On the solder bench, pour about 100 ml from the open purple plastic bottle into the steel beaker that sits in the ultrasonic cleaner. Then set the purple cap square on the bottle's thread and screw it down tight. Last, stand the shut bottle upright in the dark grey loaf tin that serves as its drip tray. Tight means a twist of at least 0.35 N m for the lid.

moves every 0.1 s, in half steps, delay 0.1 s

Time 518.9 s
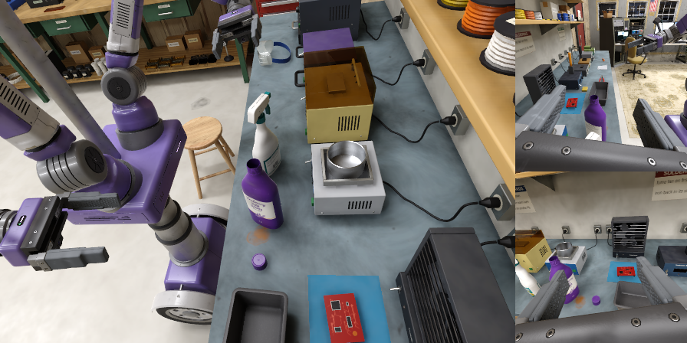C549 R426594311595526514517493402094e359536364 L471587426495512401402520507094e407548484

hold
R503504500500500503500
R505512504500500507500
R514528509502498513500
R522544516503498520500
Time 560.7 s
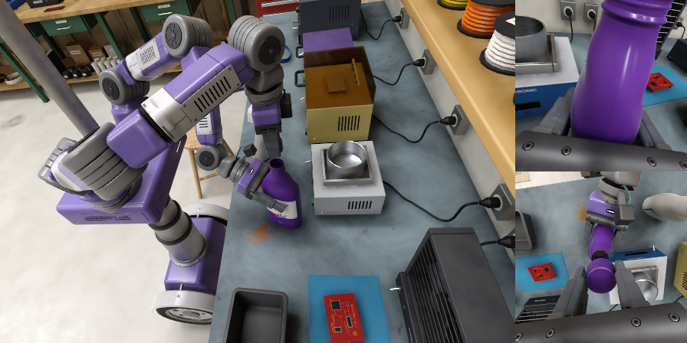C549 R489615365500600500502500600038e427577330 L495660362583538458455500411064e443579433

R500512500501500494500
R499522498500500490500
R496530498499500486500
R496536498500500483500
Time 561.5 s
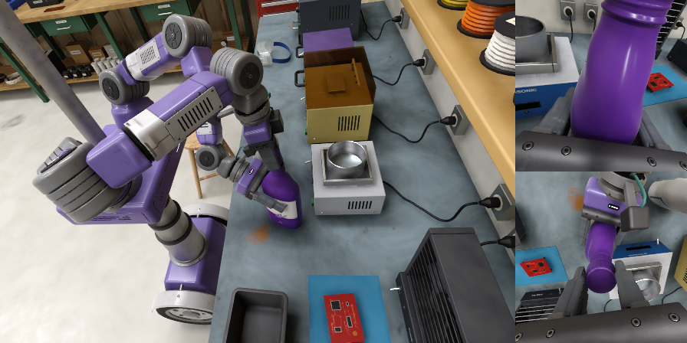C549 R488625364516599500502500600038e420577321 L495660362582538458455500411064e443579433

R502510499
R504506499
R507502500
R507502500500500507500
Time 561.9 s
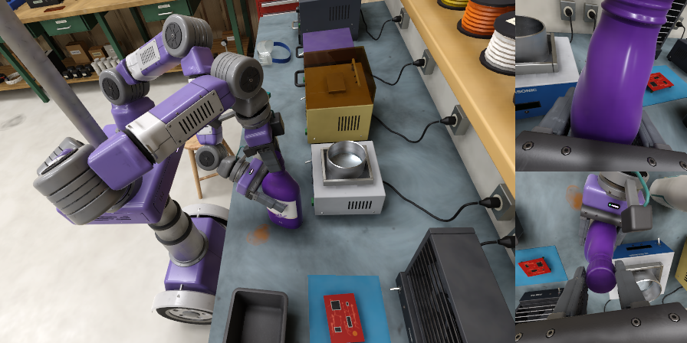C549 R489627365517599499502500600038e420578320 L495660362582538458455500411064e443579433

R503504500501500514500
R501506502500500520500
R500506500500500520500
R500512500501500514500
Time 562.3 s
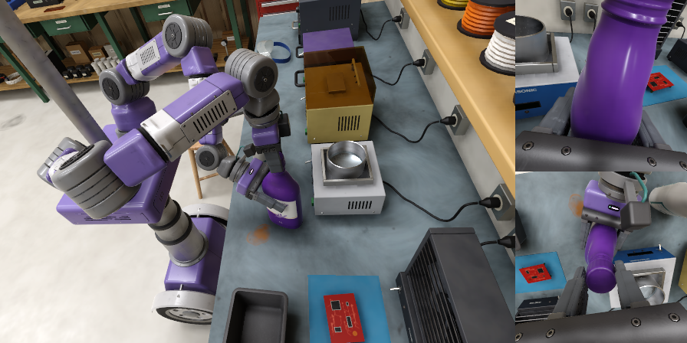C549 R490627365505600500502500600038e424580324 L495660362582538458455500411064e443579433

R499516498500500507500
R497518500500500503500
R497516500
R500510500
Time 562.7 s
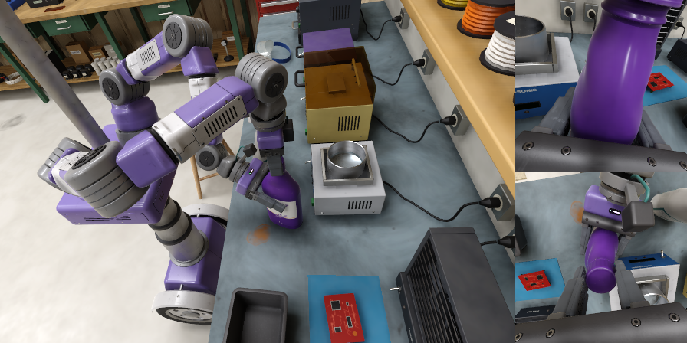C549 R489631364500600500502500600038e426582325 L495660362582538458455500411064e443579433

hold
hold
hold
hold
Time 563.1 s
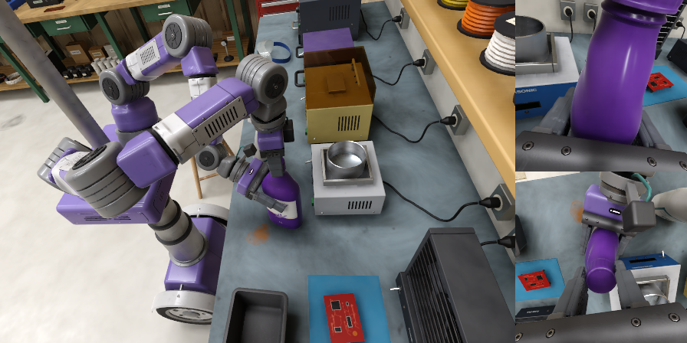C549 R489631364500600500502500600038e427582325 L495660362582538458455500411064e443579433

hold
R498504501501546502500
R498506501501592502500
R498504501500612500500
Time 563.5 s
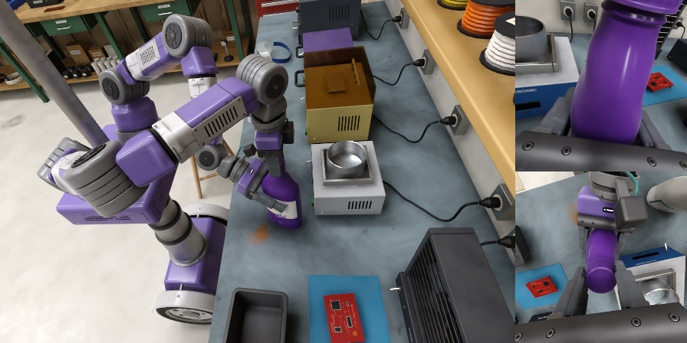C549 R489631364500600500524500597038e426582325 L495660362582538458455500411064e443579433

R498504501500614500500
R500504500501614502500
R500504500501614502500
R498504501500614500500
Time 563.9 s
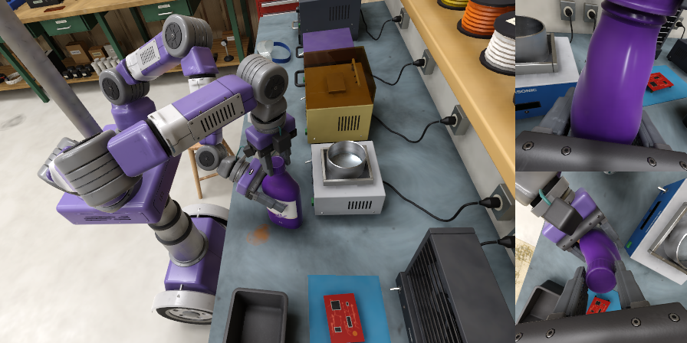C549 R490631364500600500587500549038e425577327 L495660362582538458455500411064e443579433

R497504500500616500500
R497504500501616502500
R500504500501614502500
R500502500500614500500 L500500500
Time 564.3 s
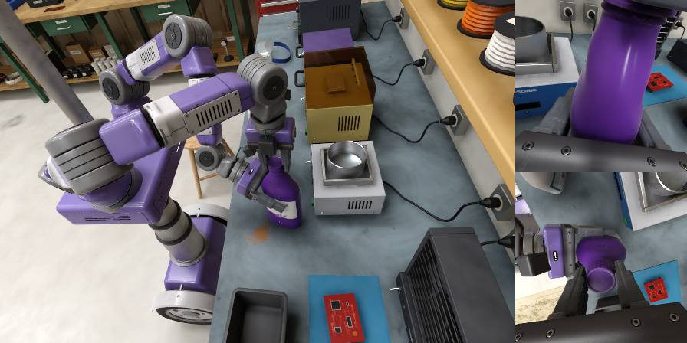C549 R489631364500600500598500478038e423573329 L494660362583538458455500411064e443579433

R498502501500614500500
R497502500500614500500
R498502501500614500500e496488511
R498502501501614502500
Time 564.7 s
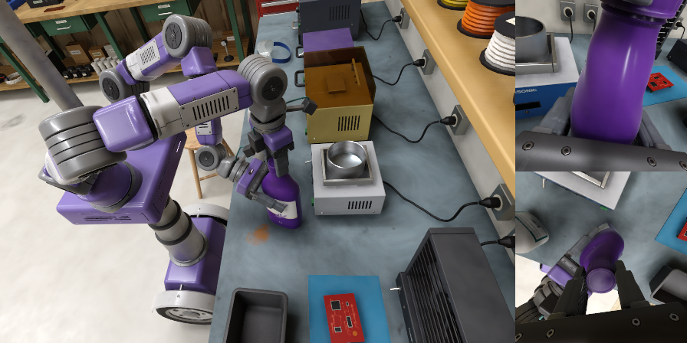C549 R489631364500600500540500408038e422568332 L494660362583537458455500411064e443579433

R500502500501614502500
R500502500500614500500
R498502501500614500500
R498500501500612500500
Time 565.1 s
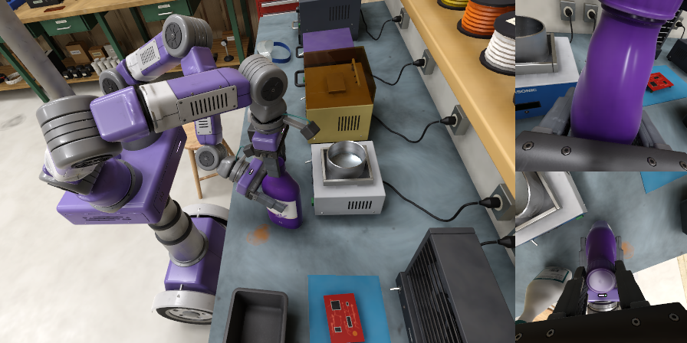C549 R489631364500600500459500409038e421566335 L494660362583538458455500411064e443579433

R498500501501612502500
R498500501501614502500
R498500501500614500500
R498500501500614500500
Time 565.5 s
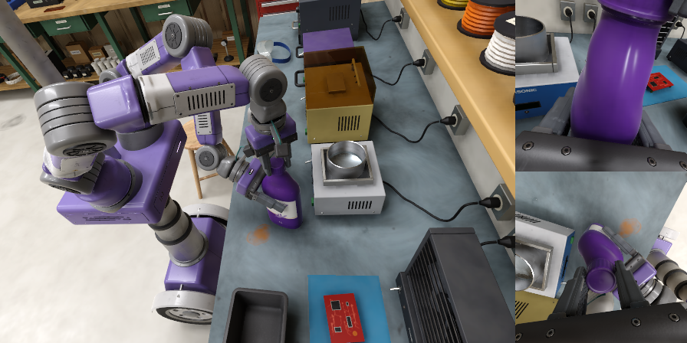C549 R489631364500600500405500469038e420562339 L494660362582538458454500411064e443579433

R500500500501608502500
R500500500501570502500
R501500502500532500500
R502500499500514500500
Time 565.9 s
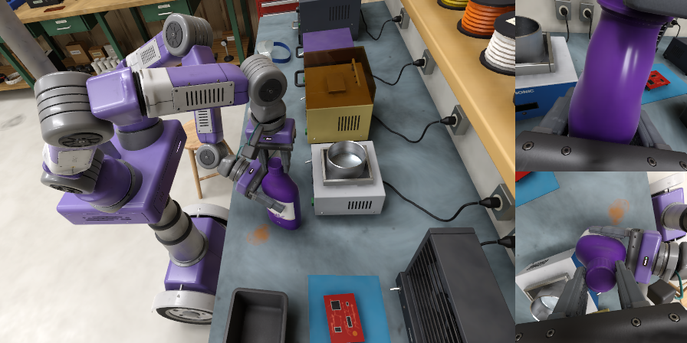C549 R489631365500600500403500525039e419560342 L494660362581538455452500413063e443579434

R502500499500512500500
hold
hold
R502500499500510500500
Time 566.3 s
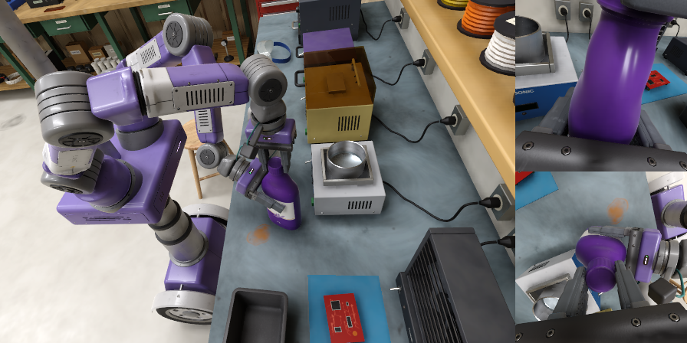C549 R489631365500600500404500527038e419560342 L494660362581538455451500413063e443579434

hold
hold
hold
hold
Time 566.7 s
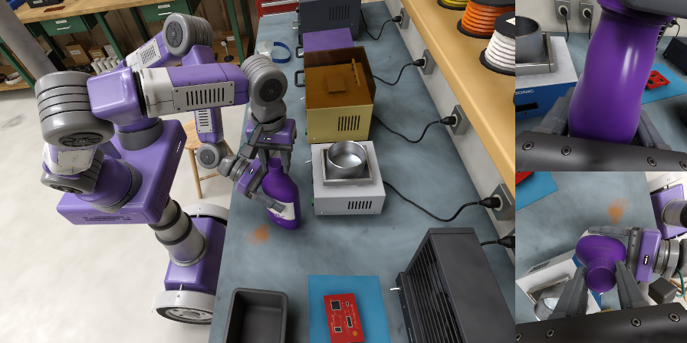C549 R489631364499600500404499528038e419560342 L494660362581538455451500413063e443579434

hold
hold
hold
hold
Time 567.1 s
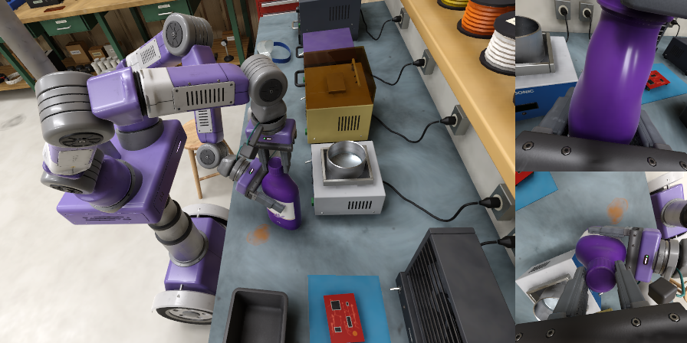C549 R489631364499600500404499528038e419560342 L494660362581538455451500413063e443579434

hold
hold
hold
hold
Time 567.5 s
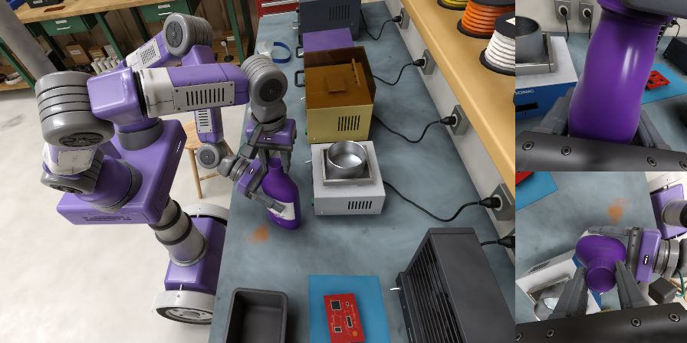C549 R489631364499600500404499528038e419560342 L494660362581538455451500413063e443579434

hold
hold
hold
hold
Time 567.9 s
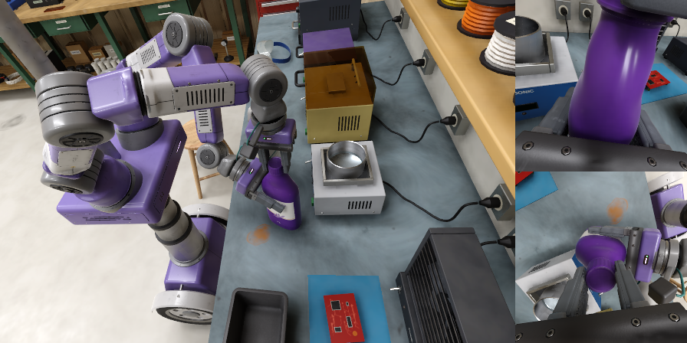C549 R489631364499600500404499528038e419560342 L494660362581538455451500413063e443579434

hold
hold
hold
hold
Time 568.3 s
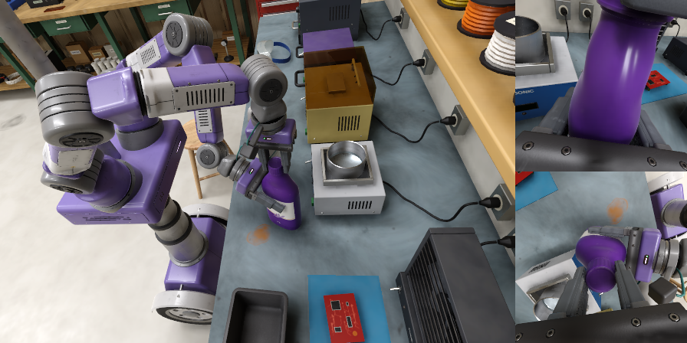C549 R489631364499600500404499528038e419560342 L494660362581538455451500413063e443579434

hold
hold
hold
hold
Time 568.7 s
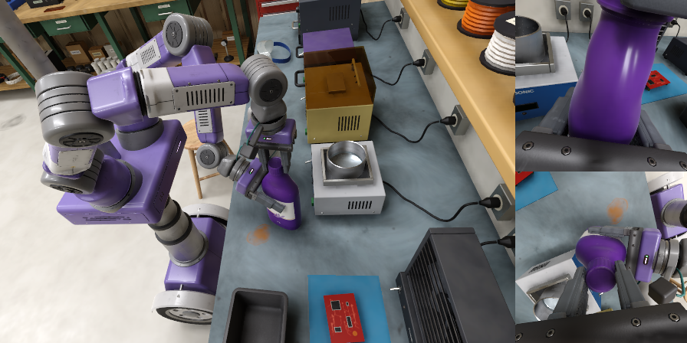C549 R489631364499600500404499528038e419560342 L494660362581538455452500413063e443579434

hold
hold
hold
hold
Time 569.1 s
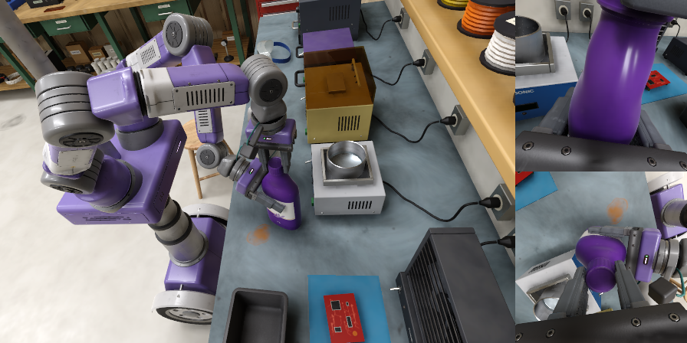C549 R489631364499600500404499528038e419560342 L494660362581538455452500413063e443579434

hold
hold
hold
hold
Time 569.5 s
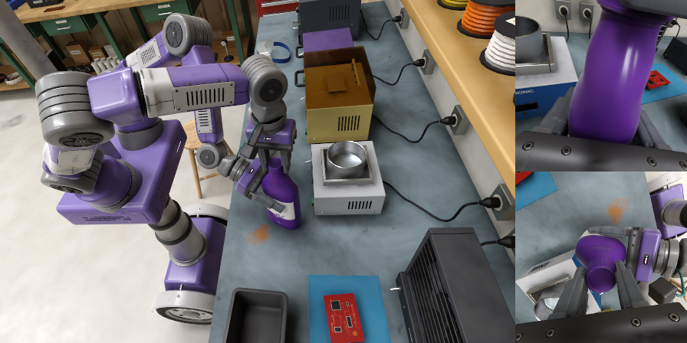C549 R489631364499600500404499528038e419561342 L494660362581538455452500413063e443579434

hold
hold
hold
hold
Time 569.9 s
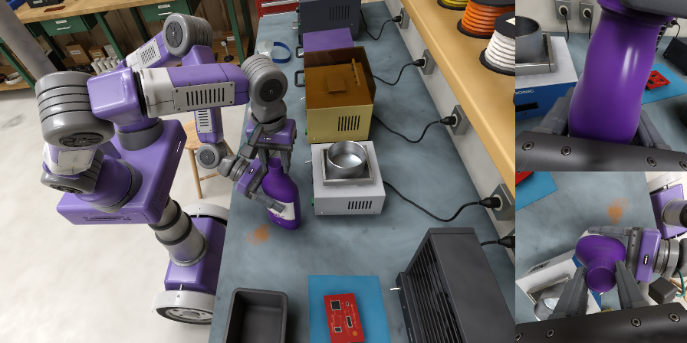C549 R489631364499600500404499528038e419561342 L494660362581538455452500413063e443579434

hold
hold
R500500500499508498500
hold
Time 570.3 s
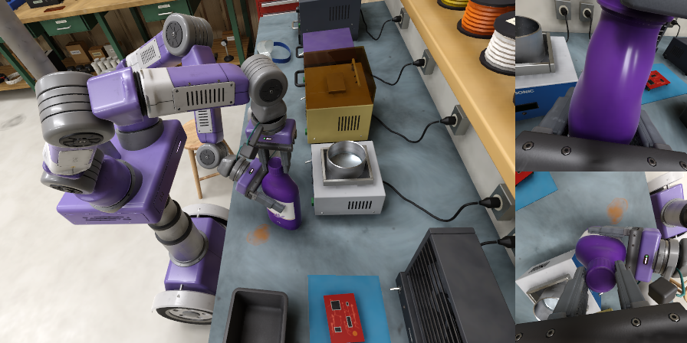C549 R489631364499600500404499529038e419561342 L494660362581538455452500412063e443579434

hold
hold
hold
hold
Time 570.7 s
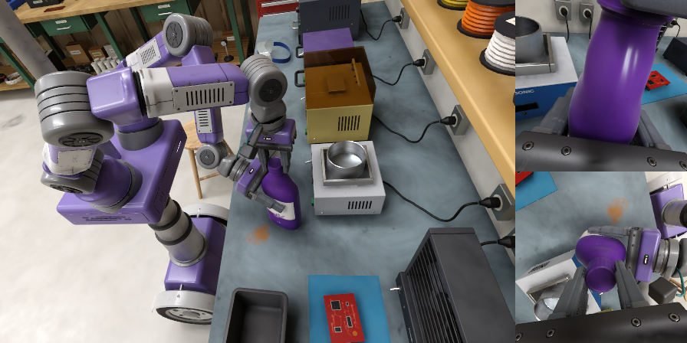C549 R489632365499600500404499529038e419560342 L494660362581538455452500412063e443579434

hold
hold
hold
hold
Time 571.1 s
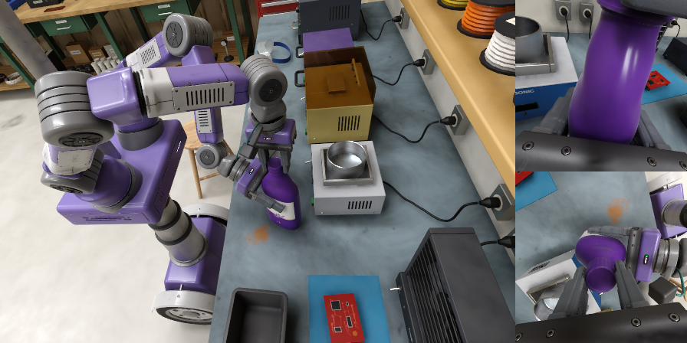C549 R489632365499600500404499529038e419560342 L494660362581538455452500412063e443579434

hold
hold
hold
hold
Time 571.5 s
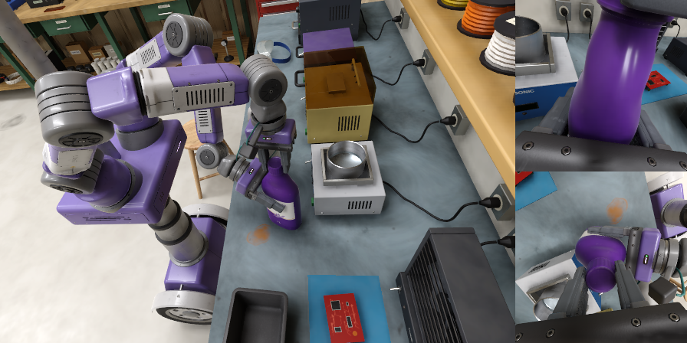C549 R489632365499600500404499529038e419560342 L494660362581538455452500412063e443579434

hold
R502498499498508497500
hold
hold
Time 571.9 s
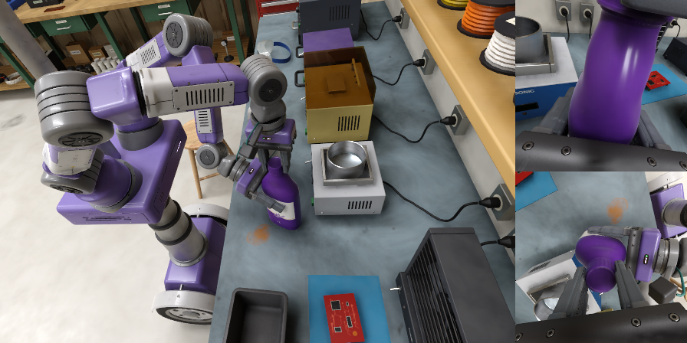C549 R489631365500600500404500529038e419560342 L494660362581537455452500412063e443579434

L501500502500494500500
hold
hold
hold
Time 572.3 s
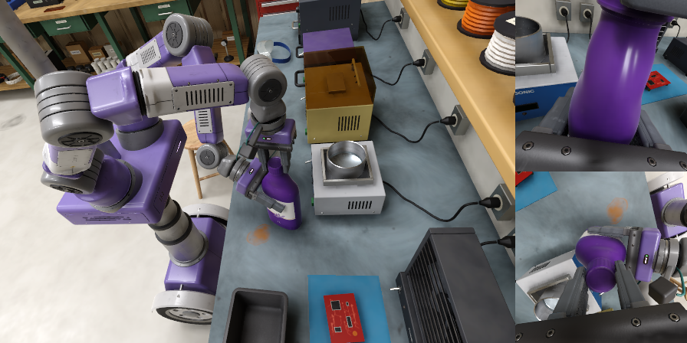C549 R489631365500600500404500529038e419560342 L494660362581538455452500412063e443579434

hold
hold
L501500502500494500530
hold
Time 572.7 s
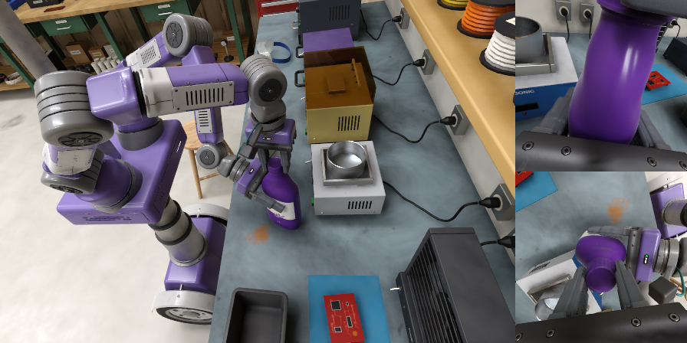C549 R489631365500600500404500529038e419560342 L494660362581538455452500412063e443579434

hold
hold
L500500500500494500500
hold
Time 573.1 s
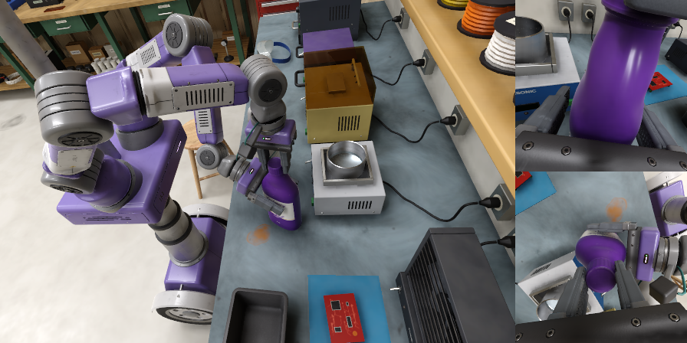C549 R489631364499600500405500532038e419560342 L495660362582537457453500412090e443579434

L498500501
L489500506e495492496
L477500512
L454500522
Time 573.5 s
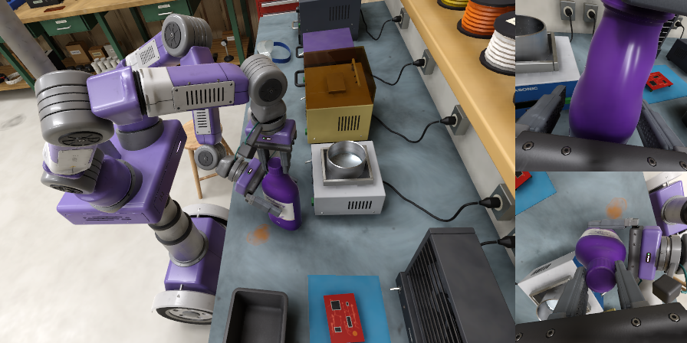C549 R489631364499600500405499532038e419560342 L493660363582538458454500411093e442579433

L439500531
L432500536
L435500534
R502490499500502497500 L451500525
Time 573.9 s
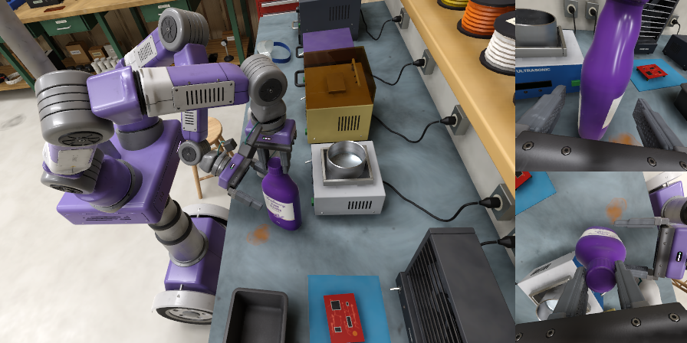C549 R489631364499600500405499532038e419560342 L480660369582538458454500411093e441576435

R504478499500504497500 L471500515
R506456498499504498500 L488500507
R506436498499506498500
R508416494499510498500
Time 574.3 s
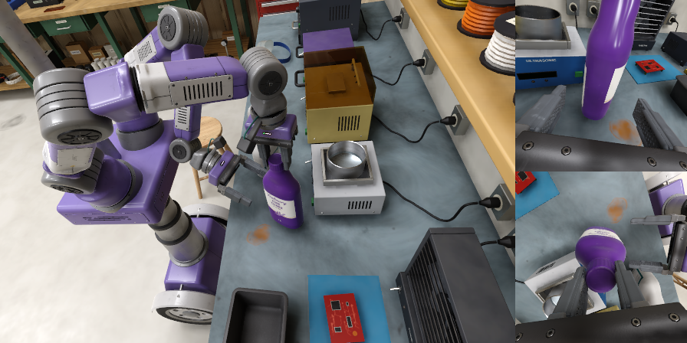C549 R490626364500600500406500534038e419560343 L475660372582538458454500411093e441575435

R508402484500514500500
R506406458500522500500
R503426435500530500500
R500456410499536498500
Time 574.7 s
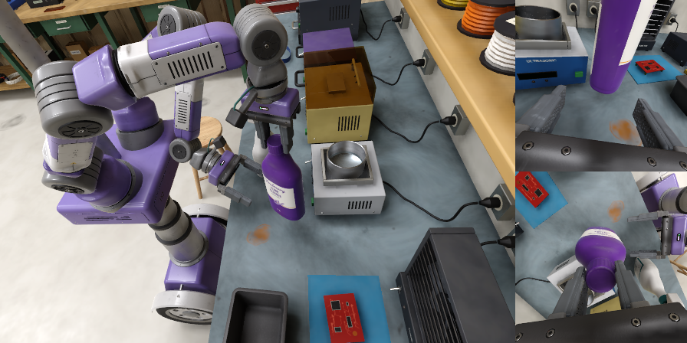C549 R492608358500600500411500547038e418558345 L475660372582538458454500411093e441575435

R494482399499536498500
R488496394500536500500
R481500399500536500500
R475500404500534500500
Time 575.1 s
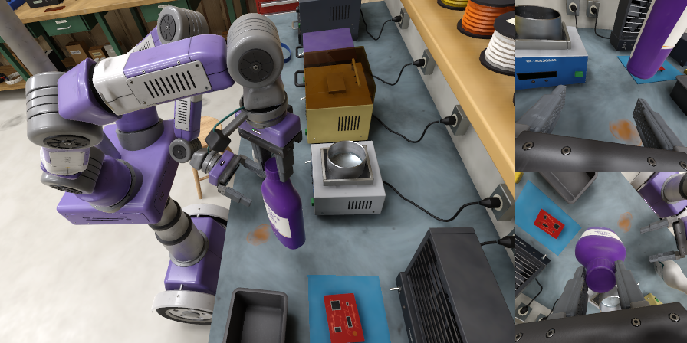C549 R490605337500600500427500568038e417559340 L475660372582538458454500411093e441575435

R469498406500534500500
R463498408498534501500
R460500410498534501500
R458500411500534500500
